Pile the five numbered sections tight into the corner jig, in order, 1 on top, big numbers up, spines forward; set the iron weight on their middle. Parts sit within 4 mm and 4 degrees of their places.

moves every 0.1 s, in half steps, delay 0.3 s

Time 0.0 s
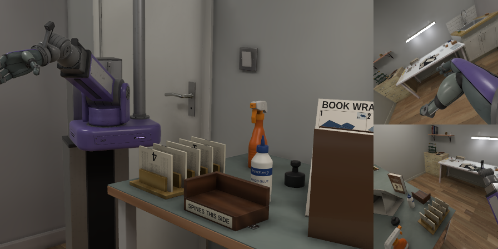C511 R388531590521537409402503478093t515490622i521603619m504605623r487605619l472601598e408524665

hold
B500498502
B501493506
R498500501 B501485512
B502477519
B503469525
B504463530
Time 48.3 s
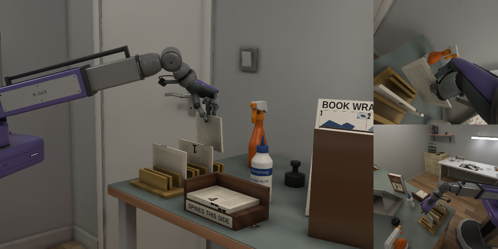C511 R521571661524594475575498566001t515541621i522559622m501554622r493529564l483531557e466530653

R496452398522498471500
R494462390521496469500t496522489m501486493
R492470384521496469500
R491478382521498468500m498487493
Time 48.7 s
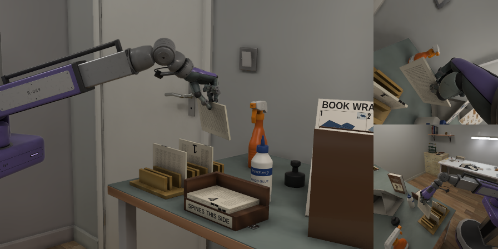C511 R522559647538592488573478565001t515541621i523559622m505555623r493529564l483531557e461525635

R490488379522500467500t497523488i499494498m496488493
R489502381522500467500
R489514381523500469500m496485492
R490530385523500469500
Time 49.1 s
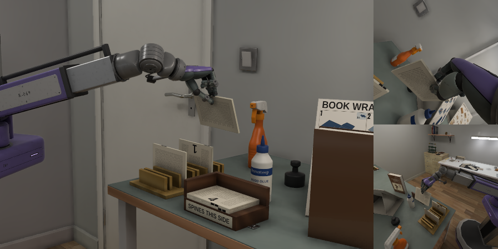C511 R522551624558581503563452561001t515541622i523557621m510556623r493529564l483531557e455529611

R491544389524502471500t500521489m497483491
R492558397524502471500t501521490m499482491
R489570402524502473500t502521490i499493498m501481490
R490580410524502473500
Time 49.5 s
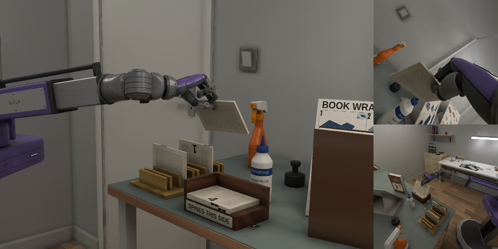C511 R521554600575564516549430551001t512542621i523558621m506558623r493529564l483531557e450544587

R489586419527502474500m497483492
R488592428527500474500
R486596435525500474500
R483594445526500476500t502522489m495483491
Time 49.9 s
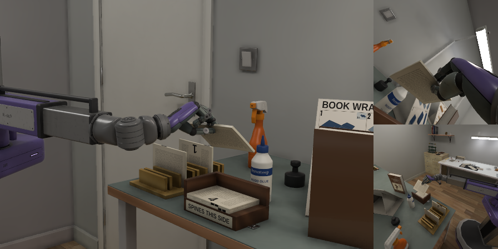C511 R520567579586544525534413537001t513541621i523557621m508557623r493529564l483531557e449568569

R481588458525498481500
R480568473520496485500
R484548484516494490500t504522489m499482490
R489530493511496494500
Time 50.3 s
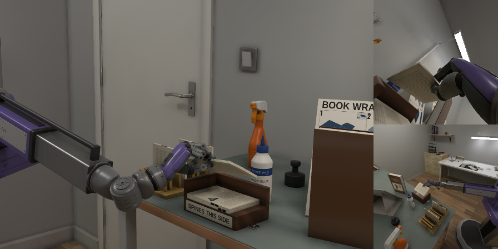C511 R517587565593521531516403518001t512541621i523557621m508558624r493529564l483531557e449597557

R492516496505498496500
R496506499
R496500501500498500500
hold
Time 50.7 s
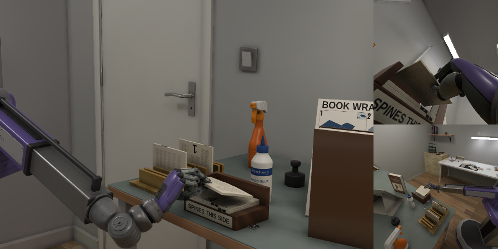C511 R514598561593509536507400506001t513541621i522558622m505557623r493529564l483531557e449613554

hold
hold
hold
hold
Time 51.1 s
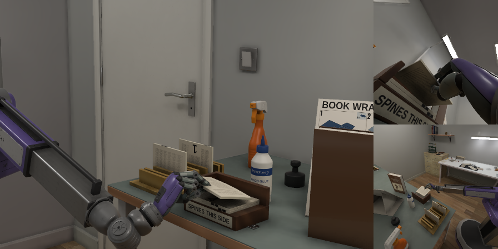C511 R513599561593508536507400506001t513541621i522558622m505556623r493529564l483531557e449614554

R501498502
hold
R499498503
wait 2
R497516503494494496500
R496534508490490491500t504522489i499492497
